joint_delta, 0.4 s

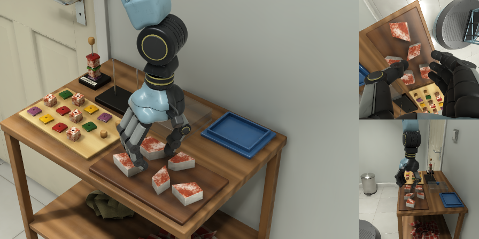R joints -30 70 -25 108 -109 -27 -45, 601 85 112, -9 0 -100, -99 8 9, 51, tips 0 -38 176, 30 36 178, 0 36 178, -30 36 178. Torso joints 888. Camera 147 -836 967, 39 70 -60, 87 -49 1

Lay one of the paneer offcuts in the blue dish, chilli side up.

R528546518460523516480498t500501500i500499500m500499500r500499500
